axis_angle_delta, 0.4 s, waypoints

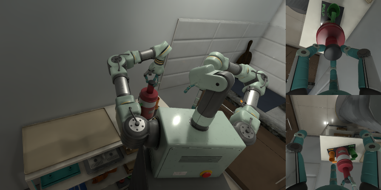R 339 -162 1147, 0 0 -100, 0 100 0, 142, tips 0 -82 147, 71 41 147, -71 41 147. L 537 61 1109, 10 5 -99, 10 99 6, 43, tips 0 29 146, 27 -15 146, -25 -14 146. Base. Camera -342 305 1672, 78 -18 -60, -10 -98 17

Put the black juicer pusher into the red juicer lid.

right position: 0.0 0.0 0.0
left position: 0.0 0.0 0.0; gripper: 5.8; thumb: 0.0 0.9 0.0; index: 0.8 -0.5 0.0; middle: -0.9 -0.5 0.0
base: 0.0 0.0 0.0
